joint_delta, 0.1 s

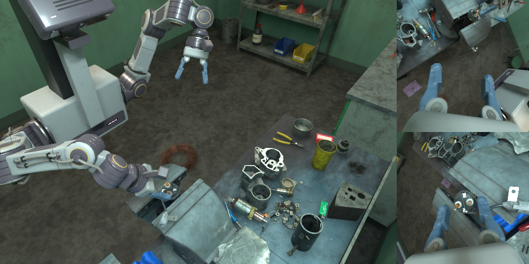R joints 123 21 76 69 54 -40 108, 501 -37 295, 22 60 -77, 80 -56 -22, 49. L joints 170 25 32 70 77 -85 82, 364 231 452, 21 -51 -84, -73 -65 21, 72. Torso joints 400. Base. Camera 869 -298 919, -49 54 -69, 75 67 -1

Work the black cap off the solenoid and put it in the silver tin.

R484504505513490518504500 B500500500
